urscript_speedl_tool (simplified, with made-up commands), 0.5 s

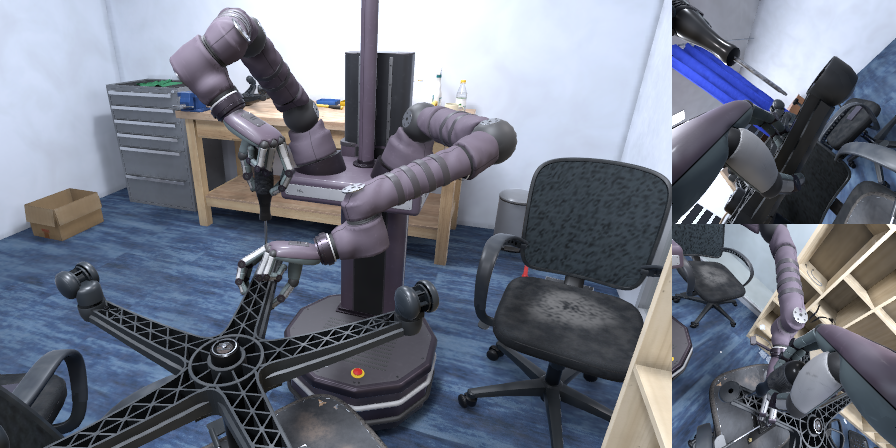R -141 285 817, -1 100 0, 97 1 -24, 28, tips 16 19 139, 23 61 141, 6 63 141, -9 37 57, -23 36 52. L -157 486 741, -57 77 -28, 81 57 -10, 44, tips 16 -9 140, 24 -66 141, 6 -70 141, -9 -36 58, -23 -36 52. Camera 1370, 0 41 91, 100 0 0

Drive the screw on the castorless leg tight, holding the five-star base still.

right: speedl(in_tool([0.000, 0.000, 0.013, 0.01, -0.01, -0.26]), a=5)
right: rq_move(227)
right: set_thumb([0.000, 0.000, 0.000])
right: set_index([0.000, 0.000, 0.000])
right: set_middle([0.000, 0.000, 0.000])
right: set_ring([0.000, 0.000, 0.000])
right: set_little([0.000, 0.000, 0.000])
left: speedl(in_tool([0.000, -0.001, 0.001, 0.00, 0.00, 0.00]), a=5)
left: rq_move(190)
left: set_thumb([0.000, 0.000, 0.000])
left: set_index([0.000, 0.000, 0.000])
left: set_middle([0.000, 0.000, 0.000])
left: set_ring([0.000, 0.000, 0.000])
left: set_little([0.000, 0.000, 0.000])
